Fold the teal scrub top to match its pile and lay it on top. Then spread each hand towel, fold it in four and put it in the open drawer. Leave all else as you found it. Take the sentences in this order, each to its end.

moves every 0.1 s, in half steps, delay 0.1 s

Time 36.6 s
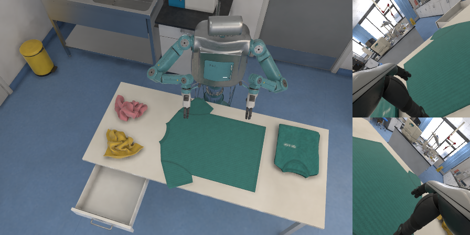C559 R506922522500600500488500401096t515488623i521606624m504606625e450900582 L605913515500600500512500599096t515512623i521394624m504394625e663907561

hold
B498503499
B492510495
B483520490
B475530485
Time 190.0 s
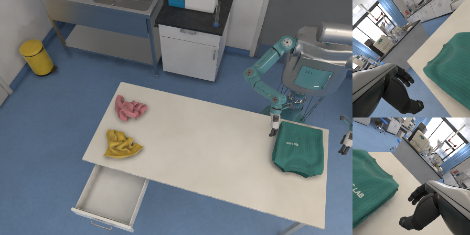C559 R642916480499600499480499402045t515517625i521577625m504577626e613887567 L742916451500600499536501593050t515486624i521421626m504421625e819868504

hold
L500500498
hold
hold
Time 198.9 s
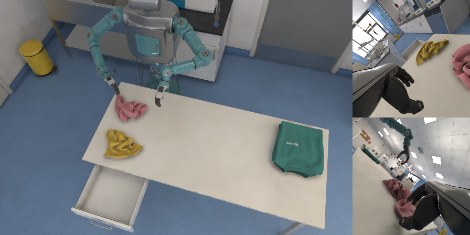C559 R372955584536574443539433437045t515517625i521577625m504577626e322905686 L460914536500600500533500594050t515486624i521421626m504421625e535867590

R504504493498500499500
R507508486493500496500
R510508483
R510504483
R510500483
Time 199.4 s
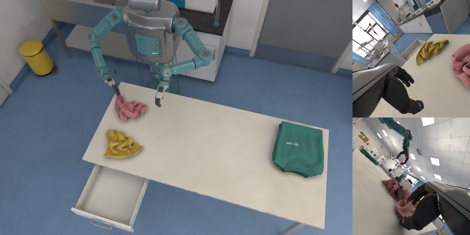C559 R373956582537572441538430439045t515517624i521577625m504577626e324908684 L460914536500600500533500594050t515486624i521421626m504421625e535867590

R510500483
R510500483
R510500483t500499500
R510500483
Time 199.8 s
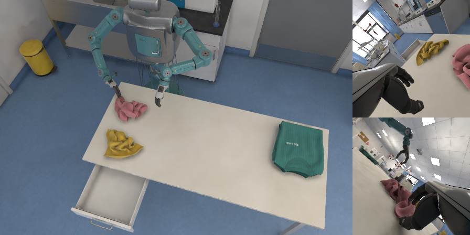C559 R375956578537572441538431439045t515517624i521577625m504577626e326909681 L460914536500600500533500594050t515486624i521421626m504421625e535867590

R509500484
R506500490
Rt500499500
hold
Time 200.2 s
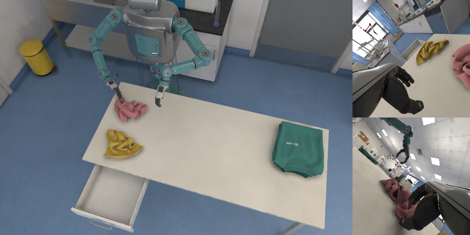C559 R377956575537572441538431439045t515517624i521577625m504577626e327910678 L460914536500600500533500594050t515486624i521421626m504421625e535867590

hold
R501502498510500506500t500502500i500497500m500497500
R503504495519500512500t500508500i500492500m500491500
R503504495526500516500t500503500i500498500m500498500
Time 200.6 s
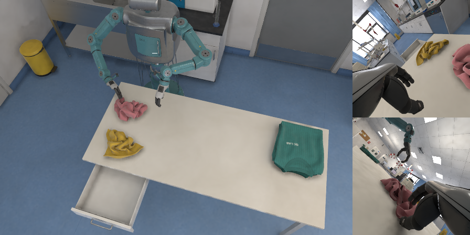C559 R378957575534577446541436435039t515519624i521574625m504574626e325907676 L460914536500600500533500594050t515486624i521421626m504421625e535867590

R501506496529500518500t501514497i500491498m500495498
R501506498529500518500t500501500i500498500m500497500
R501506498528500516500t500502500i500496500m500495500
R501504498529500518500t499500501i500498501
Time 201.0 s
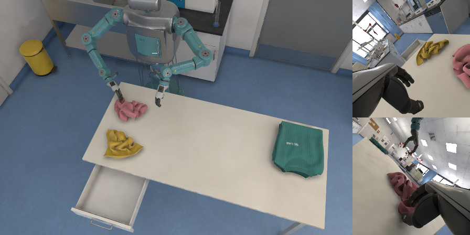C559 R378958575525589461547454425027t515526623i521569625m504569625e320898668 L460914536500600500533500594050t515486624i521421626m504421625e535867590

R501504498529500518500t501511498i500493499m500497499
R500504498526500516500t502524493i500485496m500493498
R500504498522500513500t502525492i500484495m500491497
R500502498512500507500t501512496i500492497m500494498
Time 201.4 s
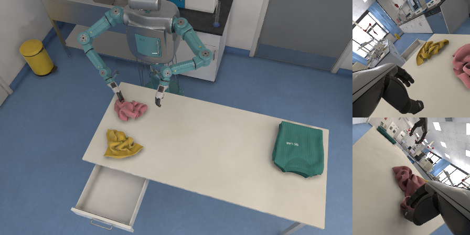C559 R377960575512597480551477417003t516542620i521558623m504563624e319881652 L460914536500600500533500594050t515486624i521421626m504421625e535867590

R500502500505500503500t500502500i500497500m500497500
Rt500498501i500499500m500499500
Rt499496502i500500501m500499501
Rt499496502i500501501
Rt499496502i500502501
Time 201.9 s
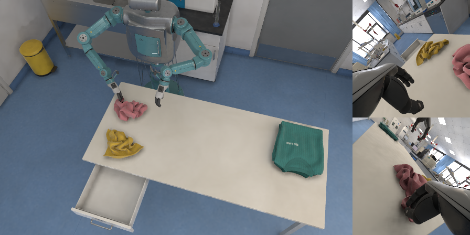C559 R377960575511598482552479417006t516539622i521558624m504561624e319880650 L460914536500600500533500594050t515486624i521421626m504421625e535867590

Rm500499500
Ri500501500
Rt500499500
Rt500504499i500497500m500498500
R499502502t502515494i499490497m500494498
R497502503t503526488i499483493m500490496
R497502505t504527486i499482491m500489495
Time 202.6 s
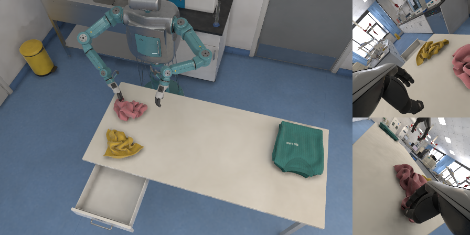C559 R377960575511598482552479417002t515540622i521556624m504559624e319880650 L460914536500600500533500594050t515486624i521421626m504421625e535867590

R497504505t504526487
R497504505i498483492
Ri496483492
Rt502526487i496482492m501490496
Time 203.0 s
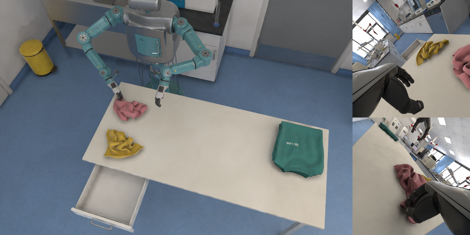C559 R376960576511598482552479417000t517541622i524556624m504557624e319880651 L460914536500600500533500594050t515486624i521421626m504421625e535867590

R499504502
Ri499480491
R502504500t503524488m501489496
hold
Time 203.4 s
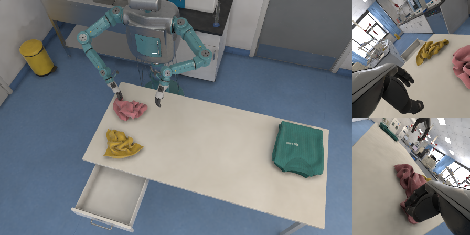C559 R376960576511598482552479417000t513549619i519552623m504554623e319880651 L460914536500600500533500594050t515486624i521421626m504421625e535867590

Ri501483492
R502502500
Rm500493497
hold
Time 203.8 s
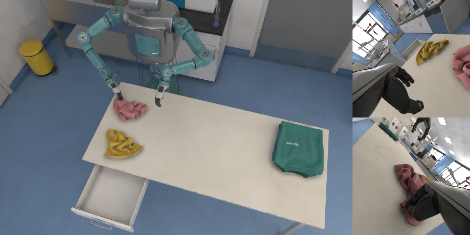C559 R377960576511598482552479417000t513550619i521552624m504553623e319880651 L460914536500600500533500594050t515486624i521421626m504421625e535867590

Rm501492496
R500504500t506519489
hold
R502502500i498482491
R502494500
R502482501500500498500
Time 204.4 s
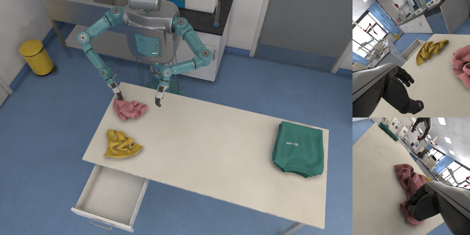C559 R377960576511598482552479417000t514550619i522552624m505552623e319879651 L460914536500600500533500594050t515486624i521421626m504421625e535867590

R502474501497502497500
R502470500495502497500
R502470500496502499500
R501470498498502499500t501492505i499501502m499500502
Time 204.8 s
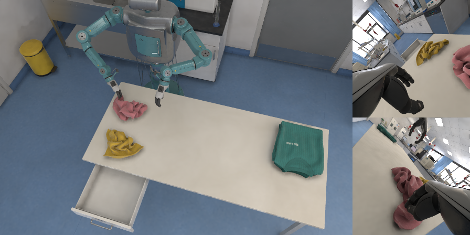C559 R377955576512597480550476417000t514550619i522552624m505553623e318878653 L460914536500600500533500594050t515486624i521421626m504421625e535867590

R500470500498502499500t501493505i499500502m499499502
R500470500497502497500t501495504i499497500m499498501
R502472500495502497500t502505499i499492497m500497499
R502472500t502506498i499492497m500497498e493486506
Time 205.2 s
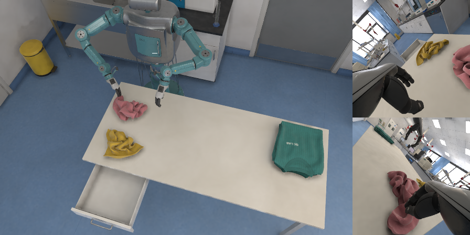C559 R377948576514596477548473417000t514545624i521553626m504552625e316876655 L460914536500600500533500594050t515486624i521421626m504421625e535867590

Rt502501499i500496498m500499499e496486501
R500494500i500496499
Rt501500500i500497499
L500500500
R506512488500498500500
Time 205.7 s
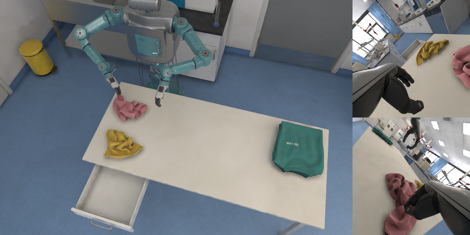C559 R377945576514596477548473417000t514544623i522552626m504552625e315874655 L460914536500600500533500594050t515486624i521421626m504421625e535867590

R512530473500494500500
R513540468500492500500t501501499
R511540475500490500500
R505538487498492500500
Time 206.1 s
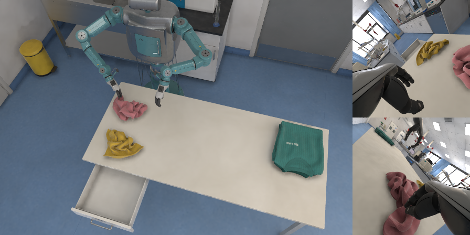C559 R379951571515596477551473418000t514544623i522552626m504552625e318876650 L460914535500600500533500594050t515486624i521421626m504421625e535867590

R501536494498494500500
R498532499500496500500t502509497i499493497m500496498
R496526501500496500500t503521491i498484493m501492496
R495518503500494500500t505530483i497478488m501489494
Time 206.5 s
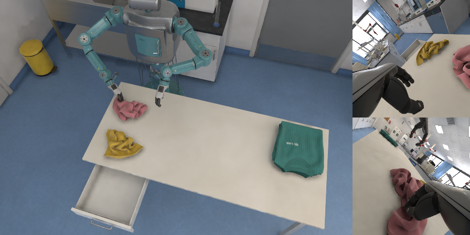C559 R380958570516596477555473421000t514544623i522552625m504551625e322880647 L460914536500600500533500594050t515486624i521421626m504421625e535867590

R489508505500494500500t505529485i497479489
R481502506500494500500t506527485i497479489
R474502510500494500500
R472502513500494500500
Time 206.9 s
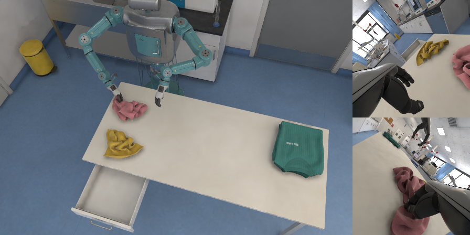C559 R377960571517596478559472424000t513549621i521549625m504551624e321878647 L460914536500600500533500594050t515486624i521421626m504421625e535867590

R470500513500494500500
R472500513500494500500
R474500510500494500500
R476502510500494500500
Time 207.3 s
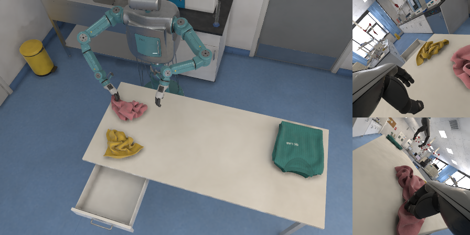C559 R372960573518596478562472426000t513549621i521549625m504551624e320875647 L460914536500600500533500594050t515486624i521421626m504421625e535867590

R476500510502494500500
R476500510502494500500
R476500510500494500500
R481502508500496500500
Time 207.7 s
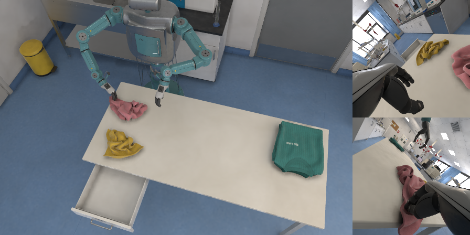C559 R366961576519596480565472430000t513549621i521549625m504551625e319872648 L460914536500600500533500594050t515486624i521421626m504421625e535867590

hold
hold
hold
hold
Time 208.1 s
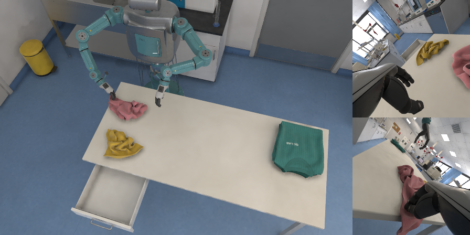C559 R364961576519596480566472430000t513549621i521549625m504551625e318871648 L460914536500600500533500594050t515486624i521421626m504421625e535867590

R498486500497498497500t506523488i498483491m501492496
R496472501492498494500t504504497i499499498m500505499
R495470503490498492500t502477503i501517501m500518501
R493476506492496492500t503468504i500530501m499527502
